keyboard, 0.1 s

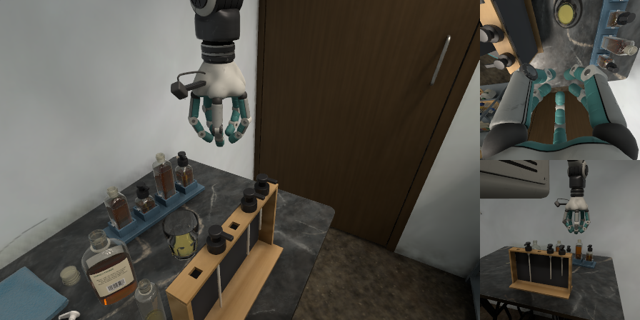R -40 251 508, -1 100 1, 3 -1 100, 33, tips 0 -25 146, 23 -8 146, 15 19 146, -14 20 146, -24 -8 147. Base. Camera 518, 0 53 85, 100 0 0

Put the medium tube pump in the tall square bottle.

> d18 f1 s20 q6
